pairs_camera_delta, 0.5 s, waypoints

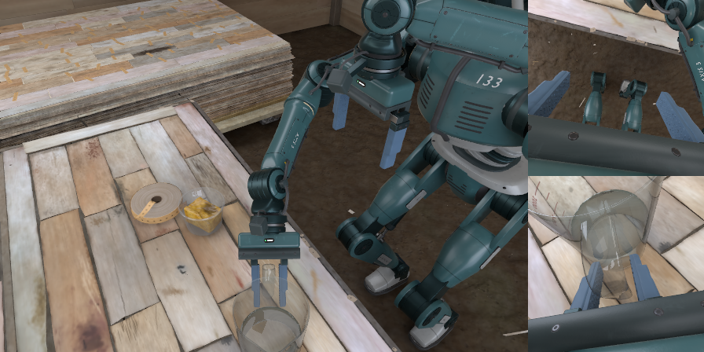R 10 224 707, 1 99 -14, -100 1 -2, 35. L 159 -59 631, 0 76 65, -48 -57 66, 110. Camera 1438, 0 -76 -66

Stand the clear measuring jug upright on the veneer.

R: position x=+0 y=+0 z=+0 rotation rx=+0.0 ry=+0.0 rz=+0.1 grip=-35
